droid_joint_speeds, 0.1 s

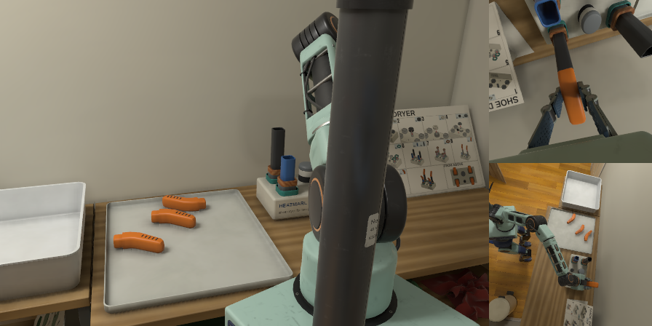R joints 29 57 -51 60 84 58 109, 609 -555 291, 67 -20 -71, 30 95 1, 35. Torso joints 419. Base. Camera -317 415 608, 77 -52 -35, -56 -83 1

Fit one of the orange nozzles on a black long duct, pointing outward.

[0.00, 0.01, 0.01, -0.01, 0.00, -0.01, 0.01, 1.00, -0.001, 0.000, 0.000, 0.00]
